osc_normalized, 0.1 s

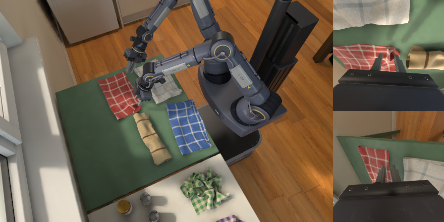R 505 -341 842, 56 14 -81, -82 -1 -57, 16. L 533 -138 847, 33 -11 -94, 12 99 -7, 34. Base. Camera 651 490 1867, -19 -44 -88, -90 44 -3

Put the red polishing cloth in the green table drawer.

[-0.020, 0.000, 0.045, 0.014, 0.017, -0.014, 0.56, -0.009, 0.004, 0.042, 0.000, 0.000, 0.000, 0.39, 0.000, 0.000, 0.000]
